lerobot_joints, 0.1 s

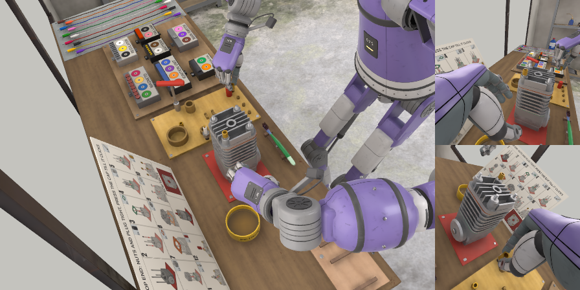R joints 84 68 -77 141 46 -61 48, 391 -139 183, 4 2 -100, 86 51 4, 1, tips 15 35 124, 17 57 125, 7 45 64, -10 42 56. L joints 77 54 -55 81 123 -71 -27, 488 178 214, -40 -48 -78, -64 76 -13, 49, tips 15 -15 124, 24 -78 126, 6 -79 125, -10 -41 66. Torso joints 467. Base. Camera 678 537 891, -18 -57 -80, -89 43 -11
{"right_j1.pos": 84.1, "right_j2.pos": 68.4, "right_j3.pos": -76.6, "right_j4.pos": 140.6, "right_j5.pos": 45.8, "right_j6.pos": -60.9, "right_j7.pos": 47.8, "right_grip.pos": 1, "right_thumb_x.pos": 14.7, "right_thumb_y.pos": 34.9, "right_thumb_z.pos": 124.0, "right_index_x.pos": 16.6, "right_index_y.pos": 57.3, "right_index_z.pos": 125.3, "right_middle_x.pos": 6.7, "right_middle_y.pos": 44.6, "right_middle_z.pos": 63.7, "right_ring_x.pos": -10.2, "right_ring_y.pos": 42.3, "right_ring_z.pos": 56.3, "left_j1.pos": 76.9, "left_j2.pos": 54.1, "left_j3.pos": -54.6, "left_j4.pos": 81.1, "left_j5.pos": 123.3, "left_j6.pos": -70.8, "left_j7.pos": -27.2, "left_grip.pos": 51, "left_thumb_x.pos": 15.3, "left_thumb_y.pos": -14.7, "left_thumb_z.pos": 124.3, "left_index_x.pos": 23.9, "left_index_y.pos": -78.4, "left_index_z.pos": 125.7, "left_middle_x.pos": 6.4, "left_middle_y.pos": -78.9, "left_middle_z.pos": 125.5, "left_ring_x.pos": -10.2, "left_ring_y.pos": -40.6, "left_ring_z.pos": 65.9, "t1.pos": 466.6, "forward.pos": 0.0, "left.pos": 0.0, "turn_left.pos": 0.0}

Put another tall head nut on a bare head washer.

{"right_j1.pos": 90.8, "right_j2.pos": 59.9, "right_j3.pos": -73.7, "right_j4.pos": 137.5, "right_j5.pos": 56.2, "right_j6.pos": -65.5, "right_j7.pos": 41.6, "right_grip.pos": 0, "right_thumb_x.pos": 16.8, "right_thumb_y.pos": 51.0, "right_thumb_z.pos": 118.6, "right_index_x.pos": 18.7, "right_index_y.pos": 41.7, "right_index_z.pos": 119.7, "right_middle_x.pos": 6.7, "right_middle_y.pos": 44.6, "right_middle_z.pos": 63.6, "right_ring_x.pos": -10.2, "right_ring_y.pos": 42.4, "right_ring_z.pos": 56.2, "left_j1.pos": 76.9, "left_j2.pos": 54.1, "left_j3.pos": -54.6, "left_j4.pos": 81.0, "left_j5.pos": 123.3, "left_j6.pos": -70.9, "left_j7.pos": -27.2, "left_grip.pos": 51, "left_thumb_x.pos": 15.3, "left_thumb_y.pos": -14.2, "left_thumb_z.pos": 124.3, "left_index_x.pos": 23.9, "left_index_y.pos": -78.4, "left_index_z.pos": 125.7, "left_middle_x.pos": 6.4, "left_middle_y.pos": -78.9, "left_middle_z.pos": 125.6, "left_ring_x.pos": -10.2, "left_ring_y.pos": -40.8, "left_ring_z.pos": 65.3, "t1.pos": 466.5, "forward.pos": 0.0, "left.pos": 0.2, "turn_left.pos": 0.0}
